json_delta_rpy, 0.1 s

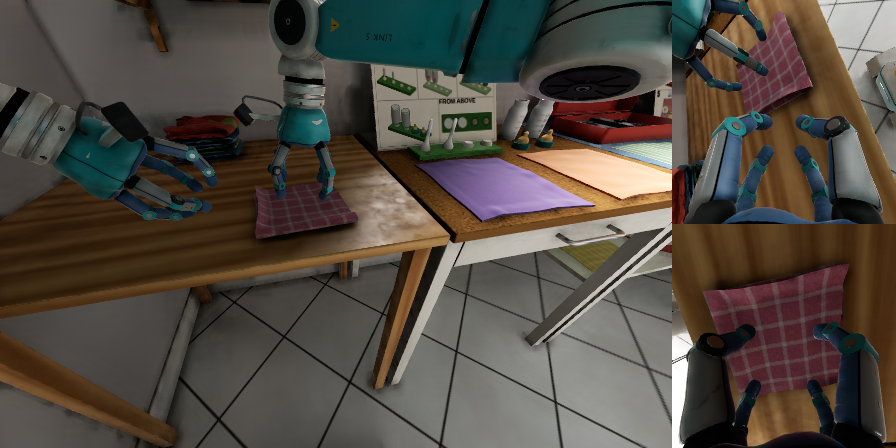R 533 -30 810, -2 11 -99, 64 -76 -10, 84, tips 0 -48 123, 49 0 123, 0 49 123, -49 0 123. L 473 120 837, 33 -59 -73, -91 -39 -10, 39, tips 0 26 123, 26 0 123, 0 -27 123, -26 0 123. Base. Head -11 37. Camera 162 -17 996, 78 -16 -61, -20 -98 0

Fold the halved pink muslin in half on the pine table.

{"right": {"position": {"x": -1.7, "y": 1.5, "z": -3.9}, "rotation": {"roll": -1.6, "pitch": -0.7, "yaw": 2.3}, "grip": 0.67}, "left": {"position": {"x": -5.7, "y": -0.8, "z": -0.7}, "rotation": {"roll": 0.0, "pitch": -1.9, "yaw": -0.6}}}
